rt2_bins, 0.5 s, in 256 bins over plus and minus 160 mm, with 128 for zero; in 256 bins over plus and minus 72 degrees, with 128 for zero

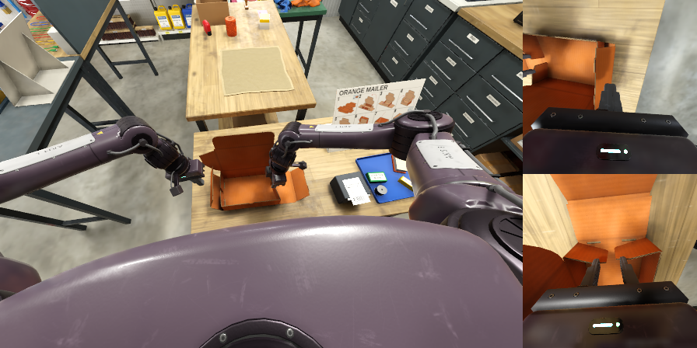R 418 -105 78, 3 10 -99, -100 2 -3, 37. L 413 178 168, 1 -19 -98, 2 98 -19, 0. Base. Head -9 63. Camera 113 -6 764, 45 -7 -89, -15 -99 0

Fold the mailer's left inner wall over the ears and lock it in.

0 128 128 128 128 128 128 162 129 191 92 101 130 128 145 128 128 128 128 128
